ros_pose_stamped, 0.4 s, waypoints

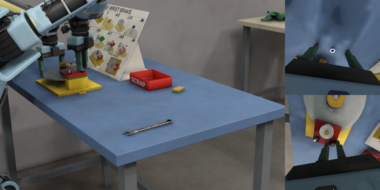R 395 -59 91, 0 0 -100, 86 51 0, 22. L 379 212 13, 1 1 -100, 98 19 1, 87. Base. Camera -326 -1636 533, 50 81 -31, 84 -54 -2
right_pose: {position: {x: 0.3949, y: -0.0587, z: 0.0914}, orientation: {x: 0.496, y: 0.868, z: 0.001, w: 0.000}}
right_gripper: {position: 0.0225}
left_pose: {position: {x: 0.3788, y: 0.2116, z: 0.0132}, orientation: {x: 0.636, y: 0.771, z: 0.004, w: 0.001}}
left_gripper: {position: 0.0868}
base: {forward: 0.0000, left: 0.0000, turn_left: 0.000}

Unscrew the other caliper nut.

right_pose: {position: {x: 0.3949, y: -0.0587, z: 0.0902}, orientation: {x: 0.496, y: 0.868, z: 0.002, w: 0.000}}
left_pose: {position: {x: 0.3788, y: 0.1992, z: 0.1257}, orientation: {x: 0.693, y: 0.721, z: 0.005, w: -0.003}}
left_gripper: {position: 0.0949}
base: {forward: -0.0001, left: 0.0000, turn_left: 0.000}
